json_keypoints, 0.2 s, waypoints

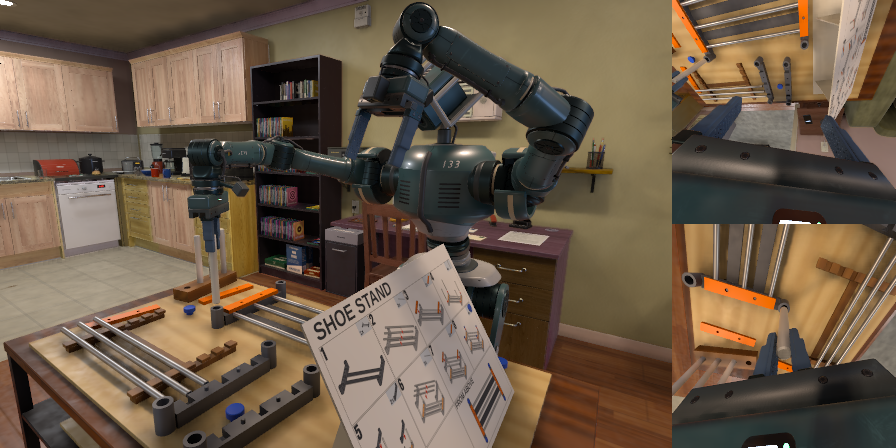R 597 -305 211, 0 0 -100, 85 53 0, 16. L 557 100 420, 29 -18 -94, 35 93 -7, 110. Base. Camera 1092 443 436, -77 -60 -20, -62 79 0
{"right": {"points": [597.5, -305.1, 330.8, 582.0, -314.2, 210.8, 612.9, -294.9, 210.9]}, "left": {"points": [522.9, 121.3, 533.2, 580.3, 160.4, 415.7, 534.5, 39.0, 424.9]}, "base": [0.0, 0.0, 0.000]}

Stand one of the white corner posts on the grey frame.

{"right": {"points": [597.5, -304.8, 313.5, 589.0, -309.8, 193.5, 606.0, -299.3, 193.5]}, "left": {"points": [522.5, 121.1, 533.3, 579.6, 160.4, 415.7, 533.8, 39.1, 424.9]}}
